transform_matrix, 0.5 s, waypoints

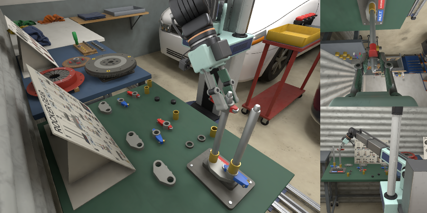R 704 585 1024, 0 61 -79, -100 1 1, 28. Camera 1031 759 1264, -49 -63 -60, -78 62 -2
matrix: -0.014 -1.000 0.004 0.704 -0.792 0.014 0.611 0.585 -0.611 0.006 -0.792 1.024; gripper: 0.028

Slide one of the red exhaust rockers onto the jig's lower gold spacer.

matrix: -0.014 -1.000 0.005 0.703 -0.792 0.014 0.610 0.585 -0.610 0.004 -0.792 0.896; gripper: 0.000
